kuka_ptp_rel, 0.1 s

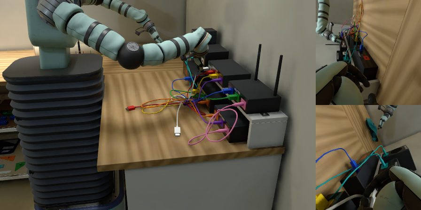R joints 54 37 -35 70 108 -74 -50, 602 -140 120, 30 9 -95, 3 99 10, 0, tips 15 26 91, 17 39 91, 6 37 54. L joints 39 84 -55 100 131 -27 -97, 508 346 118, 61 5 -79, -9 100 0, 8, tips 14 -25 90, 15 -54 92, 6 -37 62. Torso joints 266. Base. Camera 258 -1318 531, 12 90 -43, 99 -14 -2

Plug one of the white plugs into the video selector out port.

R: PTP_REL {A1 0.61, A2 -0.56, A3 0.05, A4 -1.45, A5 0.22, A6 -0.23, A7 -0.66}
R: SET_thumb({thumb_x 1.1, thumb_y 1.0, thumb_z -1.0})
R: SET_index({index_x 1.0, index_y -1.0, index_z -1.0})
L: PTP_REL {A1 0.09, A2 -0.14, A3 -0.04, A4 -0.19, A5 0.00, A6 -0.12, A7 0.04}
L: GRIP(7.4)
